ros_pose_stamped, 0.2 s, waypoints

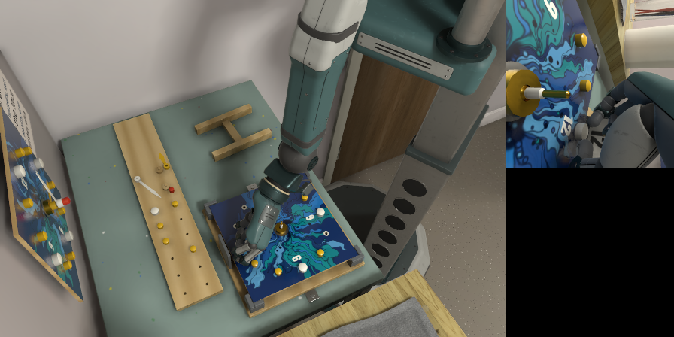R 145 568 47, 52 36 -78, -53 85 4, 10, tips 17 29 106, 18 64 108, 6 44 69. Base. Camera -119 861 840, 35 -48 -80, -81 -59 -1
pose: {position: {x: 0.1447, y: 0.5683, z: 0.0465}, orientation: {x: -0.253, y: 0.908, z: 0.110, w: 0.316}}
gripper: {position: 0.0104}
thumb: {thumb_x: 0.0168, thumb_y: 0.0287, thumb_z: 0.1060}
index: {index_x: 0.0179, index_y: 0.0641, index_z: 0.1078}
middle: {middle_x: 0.0065, middle_y: 0.0441, middle_z: 0.0687}
base: {forward: 0.0000, left: 0.0000, turn_left: 0.000}

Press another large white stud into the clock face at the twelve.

pose: {position: {x: 0.1446, y: 0.5682, z: 0.0531}, orientation: {x: -0.257, y: 0.910, z: 0.099, w: 0.311}}
gripper: {position: 0.0023}
thumb: {thumb_x: 0.0178, thumb_y: 0.0342, thumb_z: 0.1059}
index: {index_x: 0.0179, index_y: 0.0587, index_z: 0.1078}
middle: {middle_x: 0.0065, middle_y: 0.0431, middle_z: 0.0747}
